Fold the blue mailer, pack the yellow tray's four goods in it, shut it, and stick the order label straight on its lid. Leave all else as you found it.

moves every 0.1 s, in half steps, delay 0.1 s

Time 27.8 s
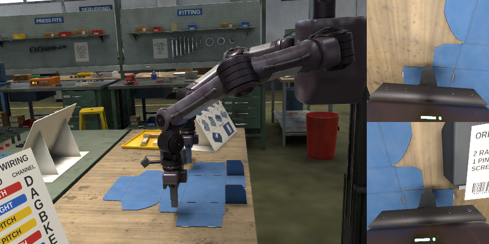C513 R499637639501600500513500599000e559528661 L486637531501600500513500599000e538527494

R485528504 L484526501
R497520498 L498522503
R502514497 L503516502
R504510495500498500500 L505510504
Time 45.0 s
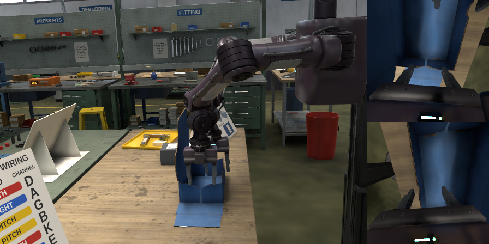C513 R529621586510599499402510517070e550512642 L512625549501600500599499488072e537516491

R498454592502542501460
R494488618504550501460 L504520495499500502508
R495502626504552501500
R496508625503552502460e549500585
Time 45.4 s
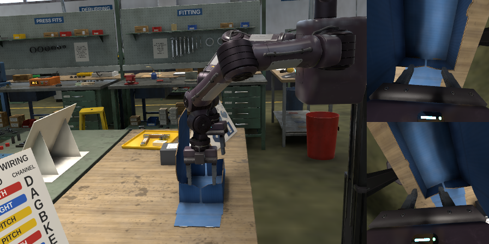C513 R528616609508600497414508550041e559509664 L512625549501600500599499488072e537516491

R497520620503552502460e551506576
R494532618503552502500e549518565
R494548614503554502500e544526551
R492558610505552504500e535530539
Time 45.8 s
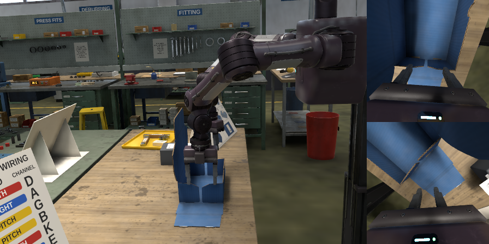C513 R527623636505600497442506581022e570511679 L512624549500600500599500488079e537516491

R495562606505552504500e531534531
R495562599503552502500e528534523
R495556569503552502500e513536510
R496546535505552504500
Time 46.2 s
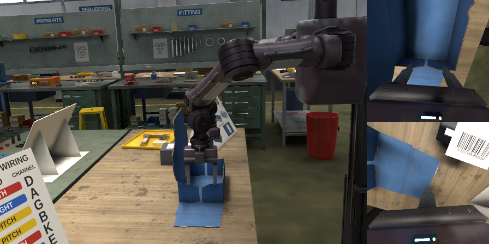C513 R527636657502600498478503598000e576519684 L512624549500600500599500488079e537516491

R498534509505552504500
R500526497503550502500
R499518494503530502500
R499512494502508501500
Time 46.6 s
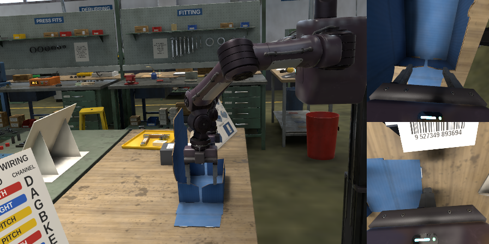C513 R527643659500600500512500599000e577524684 L512624549500600500599500488079e537516491

R498504486
R498502479
R499502482
hold
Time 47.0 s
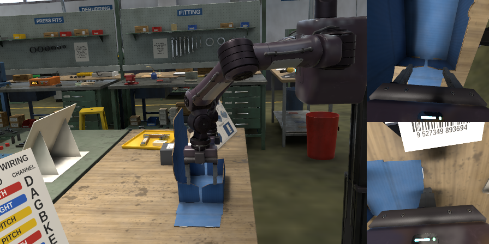C513 R526643657500600501512499599000e576525683 L512624549500600500599500488079e537516491

hold
R500494487
R498484486
R498472483
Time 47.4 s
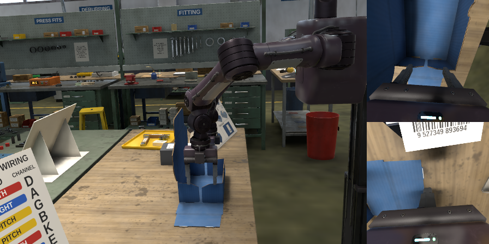C513 R526642657500600501512499599000e576524683 L512624549500600500599500488079e537516491

R498462479e502478504
R497456470e500476503
R496454462e497480500
R495458454e491482496
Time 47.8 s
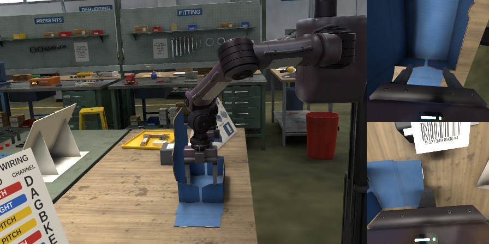C513 R526633654500600502513498599000e577520684 L512624549500600500599500488079e537515491

R494462445e490486493
R493472437e485494486
R492484434e477500480
R492496434e474504475
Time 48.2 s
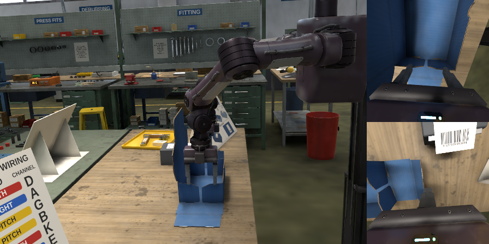C513 R525625643500600501512499599000e573517681 L512624549500600500599500488079e537516491

R494494448497500500500
R499480492492500501500
R507472540484498501500 L506522495
R509480562480500503500
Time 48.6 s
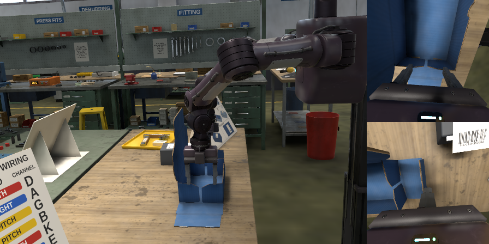C513 R524622641500600495512505599000e576516684 L512624549500600501599500488079e537515491

R507496563480500503500
R505518559483500502500
R504534548483500502500
R504550528482500501500
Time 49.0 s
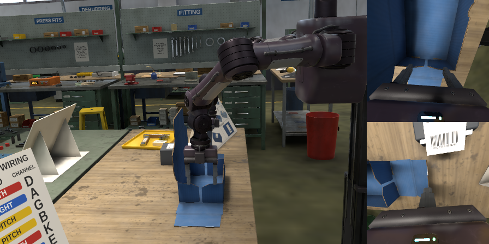C513 R526625654498598481512520597000e587518691 L512624549500600500599500488079e537515491

R501556506482500501500
R496544475483500502500e487520490
R494524448485500504500
R491500428490500503500
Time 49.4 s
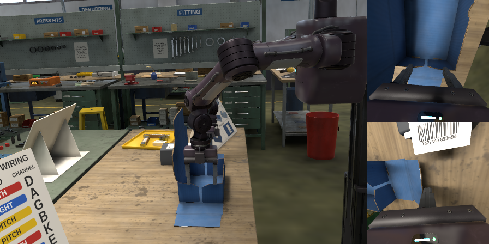C513 R525635651496595468511533594000e585523690 L512624549500600500599500488079e537516491

R492482421497500500540
R495460436500500500540
R498446453501500498540
R498444463506500499540
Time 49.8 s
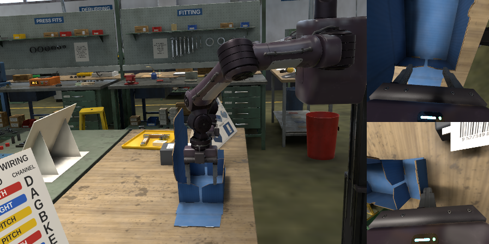C513 R524627637496594467511534594003e584521689 L512624549500600500599500488079e537516491

R497452468513500500540
R496462459522500497540e459472471
R494468448531500496532
R493478437534498495500
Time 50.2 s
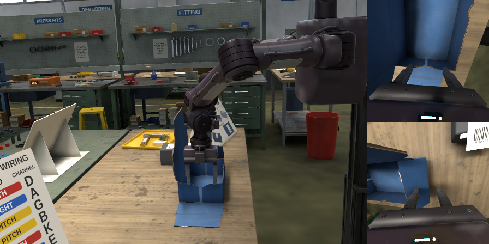C513 R523618629497598482512518598061e575516683 L512624549500600500599500488079e537516491

R492490431531498496500
R493506440522500497500
R495518454514500501500
R493526467508500509500
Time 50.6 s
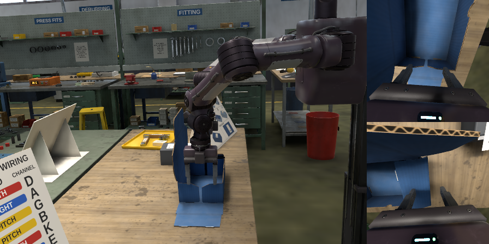C513 R521618616499600500512501599064e562516669 L512624549500600501599500488079e537516491

R491532476504500518500
R486536485502500527500
R484538491502500534500e505518504
R484540498505500536500
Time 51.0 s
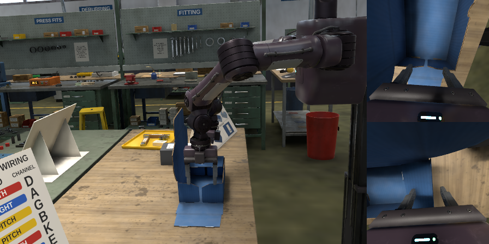C513 R519626612480598502512500599064e562520668 L512624549500600500599500488079e537516491

R484538505503500535460
R486536512503500530500e517534518
R490530517502500521500e521536518
R495518514503500510500e513522512
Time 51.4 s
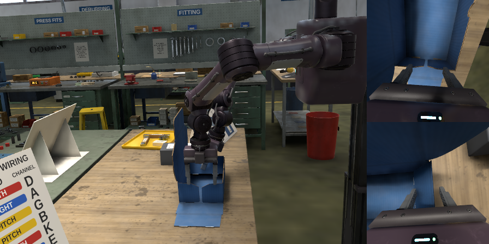C513 R516633614459591504512500599045e565527671 L512624549500600501599500488079e537516491

hold
R498502509
R500500510502502501490
R500500510502502501490
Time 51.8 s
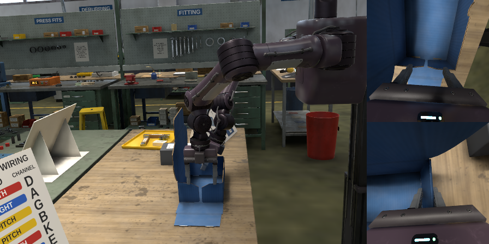C513 R515634614458590505512501599022e565528671 L512624549500600501599500488079e537516491

R498500506501500498490
R498500506501500498490
R498506503503500500491
R499520504
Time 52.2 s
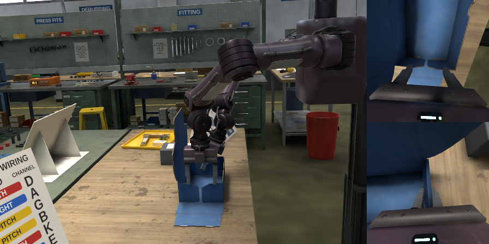C513 R516634615458590505512500599016e565528671 L512624549500600501599500488079e537516491

R499528502
R498534499
R500532497
R501530498500498497497
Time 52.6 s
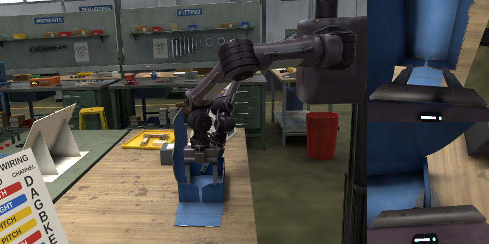C513 R515638615457590506512499599012e565531670 L512624549500600501599500488079e537516491

R503530500
R504532501498500499497
R504536501e506522499
R504540501e508528499
